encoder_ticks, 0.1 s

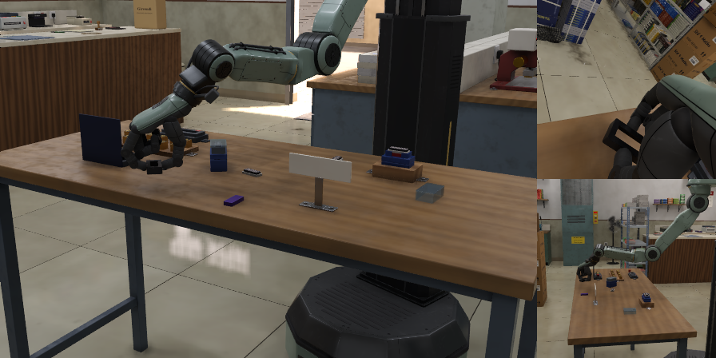R joints -6 34 64 -24 -66 39, 804 11 36, 4 -2 -100, 86 -50 4, 15, tips 23 33 129, 23 78 131, 8 54 76, -13 52 67. Torso joints 651. Base. Camera 1446 1113 403, -63 -72 -29, -75 66 1
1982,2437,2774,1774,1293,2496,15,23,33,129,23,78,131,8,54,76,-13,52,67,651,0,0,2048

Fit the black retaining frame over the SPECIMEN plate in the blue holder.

1979,2425,2795,1774,1290,2491,0,23,42,125,25,66,126,8,54,76,-13,52,67,651,0,0,2048
